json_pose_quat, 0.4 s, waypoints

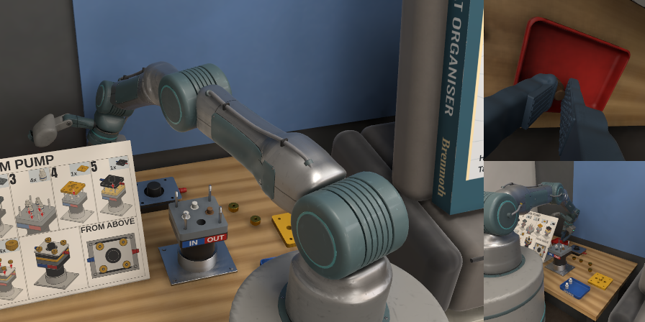R 725 342 43, -3 35 -94, -7 93 35, 10. Base. Camera -619 366 1086, 77 -24 -59, -26 -96 5
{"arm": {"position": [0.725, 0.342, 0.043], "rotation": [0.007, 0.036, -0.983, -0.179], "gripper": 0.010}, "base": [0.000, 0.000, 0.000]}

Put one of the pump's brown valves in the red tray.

{"arm": {"position": [0.726, 0.342, 0.034], "gripper": 0.008}}
